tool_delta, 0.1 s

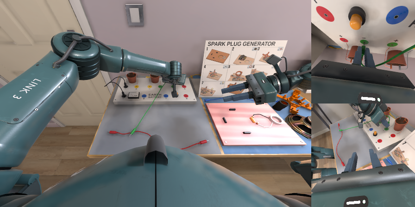R 278 284 297, -80 56 22, 26 -1 97, 36. L 108 379 499, 18 75 64, -97 1 26, 10. Base. Head 0 49. Camera 442, 0 75 66, 100 0 0

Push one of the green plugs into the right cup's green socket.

R499501500500500500500 L501500504500500500490 B500500500
